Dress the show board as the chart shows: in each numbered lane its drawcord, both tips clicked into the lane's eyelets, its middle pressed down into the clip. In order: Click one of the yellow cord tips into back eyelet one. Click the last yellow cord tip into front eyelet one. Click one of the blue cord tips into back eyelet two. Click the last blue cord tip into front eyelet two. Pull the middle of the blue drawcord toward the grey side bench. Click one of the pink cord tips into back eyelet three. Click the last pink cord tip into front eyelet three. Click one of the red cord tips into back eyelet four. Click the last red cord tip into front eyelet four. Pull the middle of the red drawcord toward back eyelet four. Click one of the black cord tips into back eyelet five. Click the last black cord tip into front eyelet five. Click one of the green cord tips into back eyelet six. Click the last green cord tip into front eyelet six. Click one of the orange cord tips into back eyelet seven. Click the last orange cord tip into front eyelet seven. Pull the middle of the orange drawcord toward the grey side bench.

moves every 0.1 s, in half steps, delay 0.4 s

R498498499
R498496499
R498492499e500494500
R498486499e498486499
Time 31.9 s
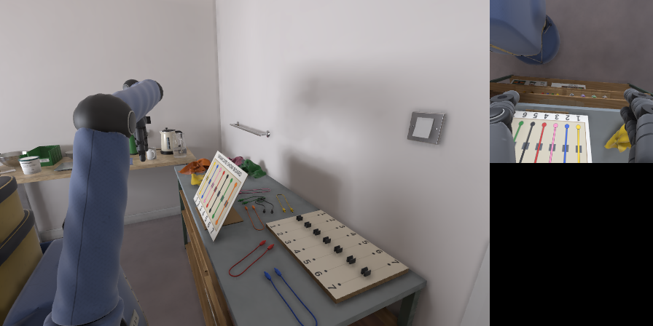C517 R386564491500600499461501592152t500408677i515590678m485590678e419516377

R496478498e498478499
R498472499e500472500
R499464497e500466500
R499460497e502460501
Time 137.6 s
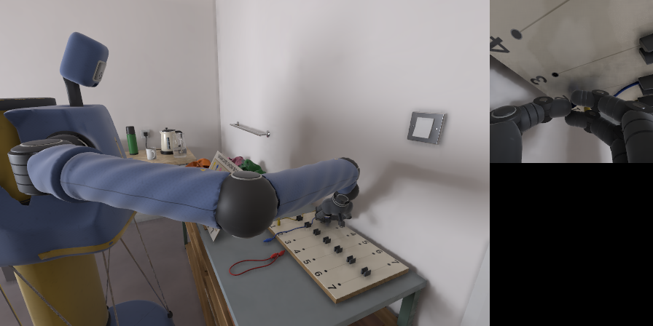C517 R588633465508578562401500513000t500489658i515508659m485502658e496549341

R496504507t500501500
R497508505
R499510504
R499510504
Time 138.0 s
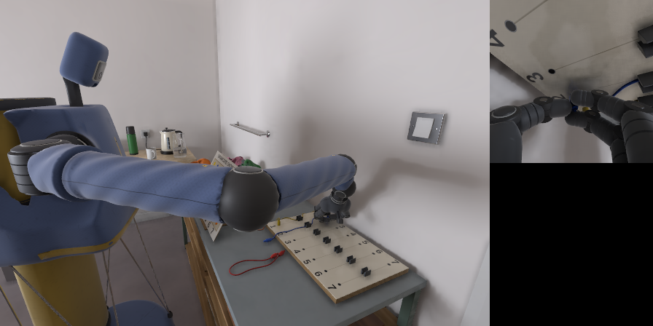C517 R587633466508581558401500513000t500489658i515508659m485502659e497547344

R497510503
Rt500501500i500499500
R497504503
hold
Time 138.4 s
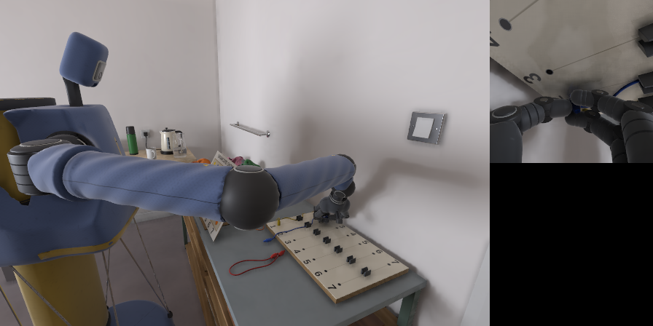C517 R587635467508581558401500513000t500489658i515508659m485502659e497548345

hold
R499504504496506501500
R499502504491512502500
R501500504487518501500
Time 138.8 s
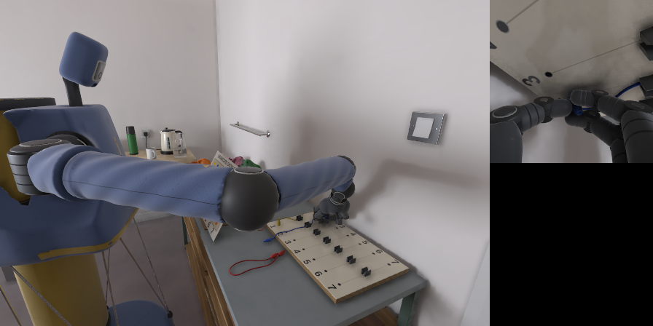C517 R587635467508581558401500514000t500489658i515508659m485502658e497549345

R501498502483520502500m500499500
R500496502481522504500
R501494502480524506500
R501494502480526507500t500501500
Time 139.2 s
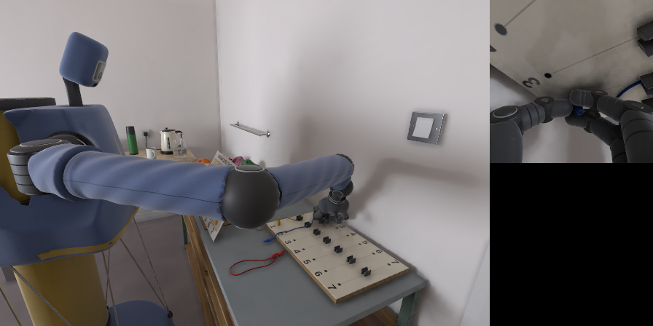C517 R587636467510583554402500519000t500490658i515507659m485502659e497548346

R501494502480526507500
R502494500479526509500
R502496500481526510500
R501498504481518510500i500499500
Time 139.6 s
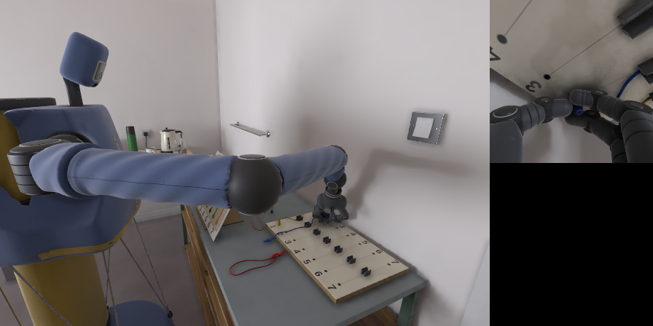C517 R588636467515590541406500535000t500490658i515507659m485502659e499544351

R501498504484510508500
R501498504486504507500e510476568
R500498502488502507500t500501499m500499500
hold
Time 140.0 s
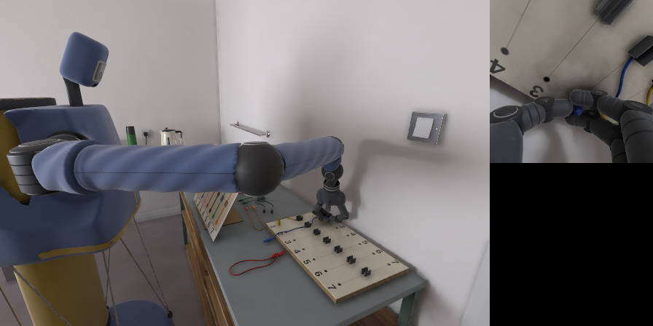C517 R589636466515595526414499552000t500490658i515507659m485502659e502540362

R498498501496500501500t500501500
hold
hold
R498488501
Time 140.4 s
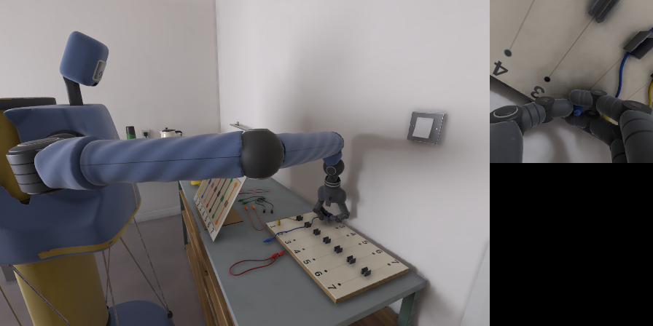C517 R589636466510598517416499554000t500490658i515506659m485502659e504535374

R498478501
R498472501
R498474501
R498482501
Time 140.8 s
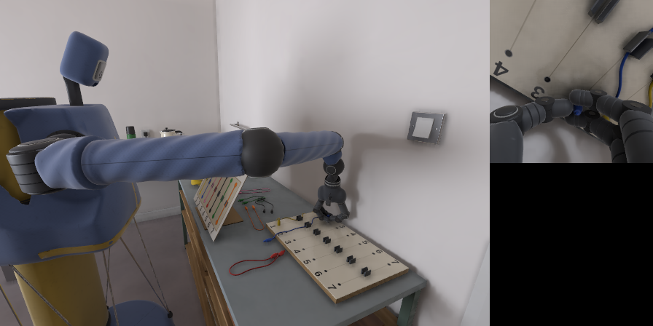C517 R589636466510598516416500554000t500490658i515506660m485502659e504534376

hold
hold
hold
R497504503494500501500e503490532
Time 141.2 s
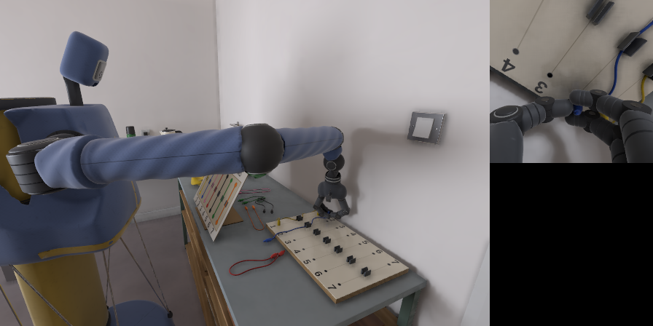C517 R589631466510598516416500554000t500490658i515507660m485502660e503532376

R497510505485502501500e502482552
R496512507482502500500e503486564
R497512505482502498500e503488564
R497510503484502498500e500484560
R497506503486500497500e500484553
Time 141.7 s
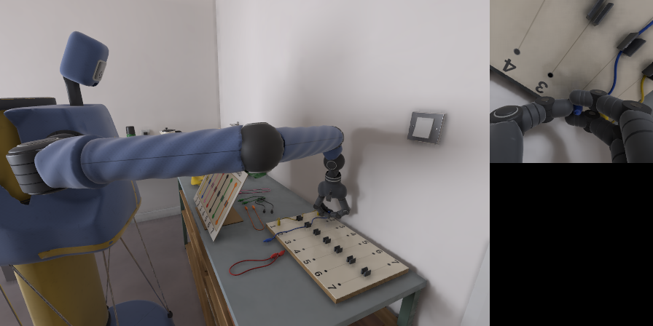C517 R589631466510598515416501554000t500490658i515507660m485502660e504531377

R497504503488500497500
R498502501490500500500e500496545
R497506503495500503500
R499506504501500506500
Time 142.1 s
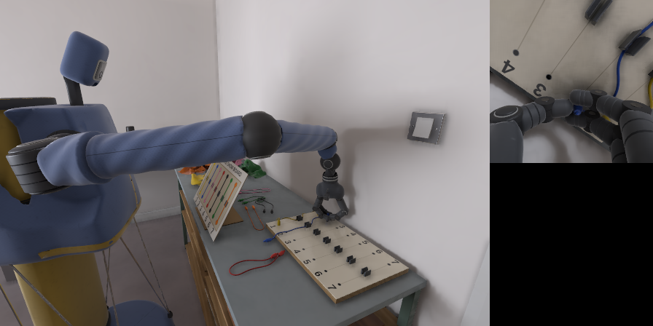C517 R589635466511599503417508555000t500490658i515507660m485502660e504526388

R498508501502500509500
R496510501504500509500
R496510501504500507500e502516517
R496508499504500507500e501510515
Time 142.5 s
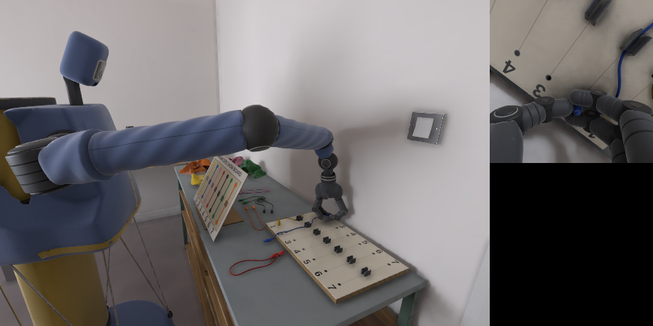C517 R589636467511599497417511554000t500490658i515506659m485502659e503523395

R498504501505500505500t500501499e501504521
R498504501503500505500e500504518
R498504501501500502500
hold
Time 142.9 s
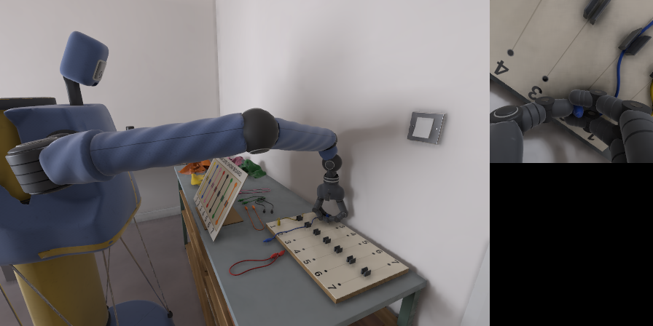C517 R589637467505600499416504554000t500491658i515506659m485501659e504526398

hold
hold
R496492501
R496482499
